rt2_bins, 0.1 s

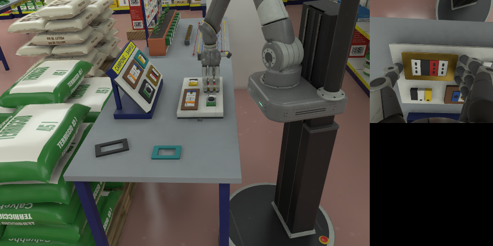R 237 -396 57, -2 0 -100, 26 96 0, 135, tips 0 -83 175, 30 76 178, 0 75 178, -30 76 178. Base. Camera 567 1040 773, -10 -83 -55, -98 16 -7

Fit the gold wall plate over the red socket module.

0 128 128 128 128 128 128 28 128 128 128 128 128 128 128 128 128 128 128 128 128 128 128
